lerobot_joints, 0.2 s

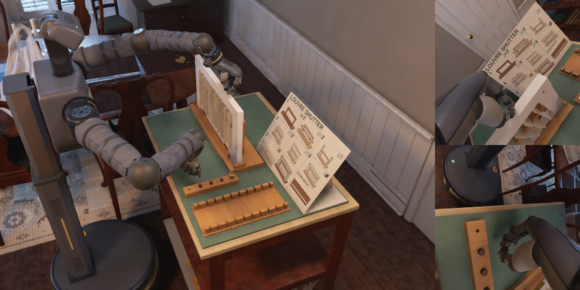R joints 91 72 -107 115 103 -60 -99, 433 -283 82, 43 -7 -90, -57 76 -32, 5, tips 15 38 123, 24 58 125, 6 58 124, -10 42 56, -22 42 50. L joints 106 -12 -85 47 78 -72 38, 631 -174 341, 0 0 -100, -91 41 0, 0, tips 14 -37 124, 19 -48 125, 6 -44 68, -10 -41 61, -21 -40 55. Torso joints 729. Base. Camera 47 -1435 1191, 30 72 -63, 92 -39 -1
{"right_j1.pos": 90.8, "right_j2.pos": 72.2, "right_j3.pos": -106.7, "right_j4.pos": 115.4, "right_j5.pos": 102.7, "right_j6.pos": -59.9, "right_j7.pos": -98.8, "right_grip.pos": 5, "right_thumb_x.pos": 15.1, "right_thumb_y.pos": 37.6, "right_thumb_z.pos": 123.3, "right_index_x.pos": 23.8, "right_index_y.pos": 57.7, "right_index_z.pos": 124.6, "right_middle_x.pos": 6.3, "right_middle_y.pos": 57.9, "right_middle_z.pos": 124.1, "right_ring_x.pos": -10.5, "right_ring_y.pos": 42.4, "right_ring_z.pos": 55.6, "right_little_x.pos": -22.2, "right_little_y.pos": 42.1, "right_little_z.pos": 50.5, "left_j1.pos": 105.9, "left_j2.pos": -11.9, "left_j3.pos": -84.8, "left_j4.pos": 47.2, "left_j5.pos": 77.9, "left_j6.pos": -72.1, "left_j7.pos": 38.1, "left_grip.pos": 0, "left_thumb_x.pos": 14.3, "left_thumb_y.pos": -36.8, "left_thumb_z.pos": 123.5, "left_index_x.pos": 18.6, "left_index_y.pos": -47.9, "left_index_z.pos": 124.6, "left_middle_x.pos": 6.1, "left_middle_y.pos": -43.5, "left_middle_z.pos": 68.4, "left_ring_x.pos": -9.8, "left_ring_y.pos": -41.2, "left_ring_z.pos": 60.8, "left_little_x.pos": -21.3, "left_little_y.pos": -40.5, "left_little_z.pos": 55.0, "t1.pos": 729.3, "forward.pos": 0.0, "left.pos": 0.0, "turn_left.pos": 0.0}

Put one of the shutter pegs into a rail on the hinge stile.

{"right_j1.pos": 89.9, "right_j2.pos": 72.5, "right_j3.pos": -109.0, "right_j4.pos": 119.5, "right_j5.pos": 90.9, "right_j6.pos": -50.3, "right_j7.pos": -93.5, "right_grip.pos": 0, "right_thumb_x.pos": 16.1, "right_thumb_y.pos": 46.5, "right_thumb_z.pos": 120.3, "right_index_x.pos": 22.6, "right_index_y.pos": 52.5, "right_index_z.pos": 122.7, "right_middle_x.pos": 6.1, "right_middle_y.pos": 54.0, "right_middle_z.pos": 122.3, "right_ring_x.pos": -10.7, "right_ring_y.pos": 42.7, "right_ring_z.pos": 55.5, "right_little_x.pos": -21.7, "right_little_y.pos": 42.1, "right_little_z.pos": 50.3, "left_j1.pos": 105.6, "left_j2.pos": -11.7, "left_j3.pos": -85.0, "left_j4.pos": 47.7, "left_j5.pos": 77.7, "left_j6.pos": -71.9, "left_j7.pos": 38.5, "left_grip.pos": 0, "left_thumb_x.pos": 14.4, "left_thumb_y.pos": -39.9, "left_thumb_z.pos": 122.5, "left_index_x.pos": 18.3, "left_index_y.pos": -49.8, "left_index_z.pos": 124.5, "left_middle_x.pos": 6.1, "left_middle_y.pos": -43.5, "left_middle_z.pos": 69.2, "left_ring_x.pos": -10.2, "left_ring_y.pos": -41.3, "left_ring_z.pos": 60.9, "left_little_x.pos": -21.4, "left_little_y.pos": -40.0, "left_little_z.pos": 55.3, "t1.pos": 733.1, "forward.pos": 0.0, "left.pos": 0.0, "turn_left.pos": 0.0}
